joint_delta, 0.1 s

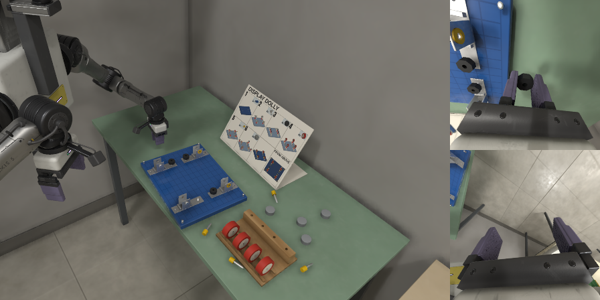R joints 97 76 -71 138 112 -106 65, 311 -323 473, 0 0 -100, 0 -100 0, 94. L joints -5 50 -20 122 43 -93 74, 322 337 88, 0 0 -100, -62 79 0, 27. Torso joints 482. Base. Camera 710 -853 1052, -5 77 -63, 99 12 6

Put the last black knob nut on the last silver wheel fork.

R500501500500500501499500 L628445398463489452385473 B500500500
